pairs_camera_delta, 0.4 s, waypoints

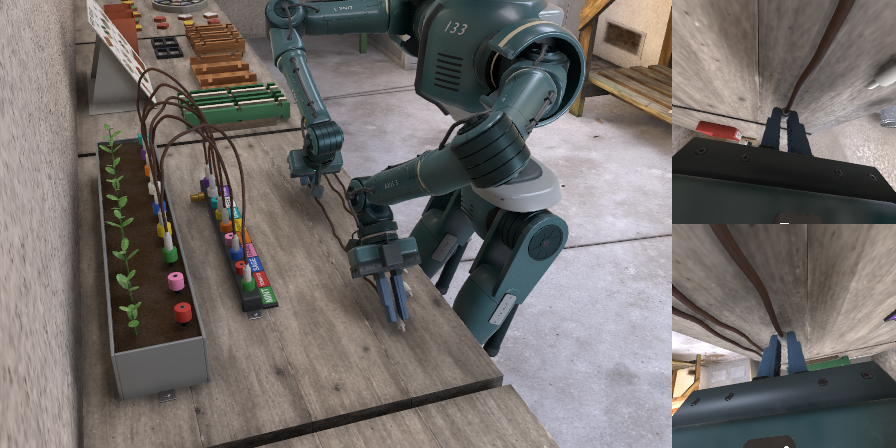R -65 -102 1582, -20 34 92, -96 13 -26, 10. L 101 150 1153, 21 97 -15, 94 -16 30, 11. Base. Camera 744, 0 -86 -51

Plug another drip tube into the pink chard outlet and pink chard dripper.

R: position x=-26 y=-34 z=-29 rotation rx=-24.3 ry=+5.5 rz=+5.0 grip=-10 | L: position x=-26 y=-33 z=-30 rotation rx=+20.1 ry=-12.4 rz=+7.7 grip=-10
